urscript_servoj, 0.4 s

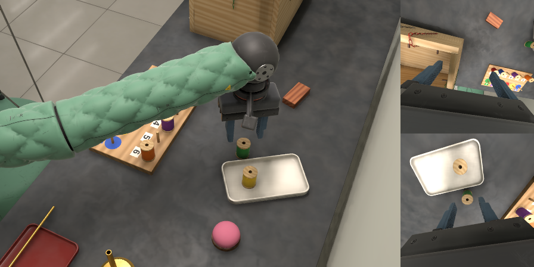R joints 79 18 -75 69 75 -96 104, 958 -30 76, 0 0 -100, -83 -56 0, 52. L joints 76 39 -54 90 77 -116 44, 860 274 250, 0 0 -100, 0 -100 0, 110. Torso joints 533. Camera 1139 -622 833, -27 57 -78, 90 43 0
servoj([1.3702, 0.3178, -1.3045, 1.1959, 1.3081, -1.6747, 1.8149]) # right
rq_move(135) # right
servoj([1.3234, 0.6890, -0.9500, 1.5759, 1.3518, -2.0192, 0.7762]) # left
rq_move(0) # left
set_torso([0.533])

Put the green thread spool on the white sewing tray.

servoj([1.3486, 0.3160, -1.3155, 1.1903, 1.2958, -1.6488, 1.8116]) # right
servoj([1.3232, 0.6879, -0.9505, 1.5749, 1.3512, -2.0187, 0.7757]) # left
